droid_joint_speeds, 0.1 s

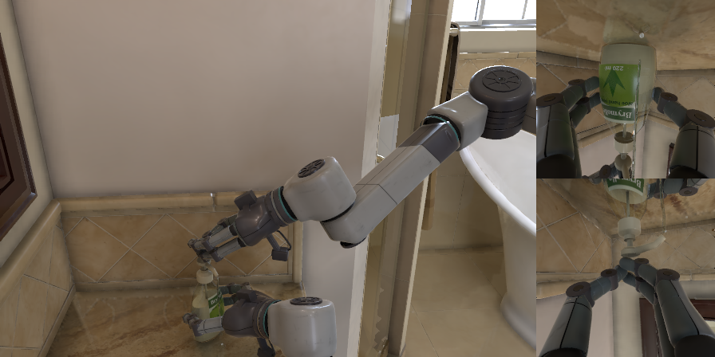R joints 97 -10 -113 73 35 -44 -1, 656 289 180, 72 44 -53, -52 85 0, 0, tips 0 -6 144, 12 0 144, -12 2 146. L joints 61 64 -95 108 -23 -45 18, 643 291 61, 93 -3 -37, 3 100 0, 63, tips 0 42 145, 12 -39 146, -12 -37 146. Torso joints 311. Camera 115 732 619, 60 -68 -42, -75 -66 -1

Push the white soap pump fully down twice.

[-0.02, -0.03, -0.01, -0.05, 0.00, 0.02, -0.01, 1.00, 0.000, 0.000, 0.000, 0.000, 0.000, 0.000, 0.000, 0.000, 0.000, 0.01, -0.02, 0.00, -0.03, 0.02, 0.01, -0.01, 0.62, 0.000, 0.000, 0.000, 0.000, 0.000, 0.000, 0.000, 0.000, 0.000, -0.001]
